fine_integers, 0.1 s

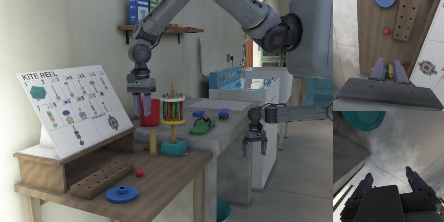R 389 51 598, 0 0 -100, 0 -100 0, 94. L 181 672 915, 0 -1 -100, 72 69 0, 30. Base. Camera -897 925 1147, 93 -30 -21, -31 -95 -3
38852,5147,59829,-31415,0,-2,9400,18053,67190,91466,12271,28900,-88,2953,0,0,0

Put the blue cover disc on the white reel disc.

38862,5147,59853,-31423,0,-11,9400,14563,69369,88618,10815,29468,-88,3353,-21,1,4
